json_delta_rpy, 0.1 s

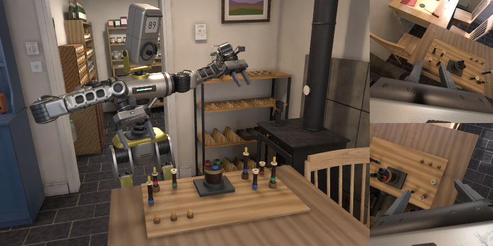R 451 -132 269, 46 16 -87, 33 -94 0, 110. L 335 410 410, 73 3 -69, 1 -100 -4, 40. Base. Camera 1415 -381 658, -87 39 -31, 42 91 -4

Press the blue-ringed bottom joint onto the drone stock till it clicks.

{"left": {"position": {"x": 11.7, "y": -7.1, "z": -17.6}, "rotation": {"roll": -0.3, "pitch": 1.5, "yaw": 0.6}}}
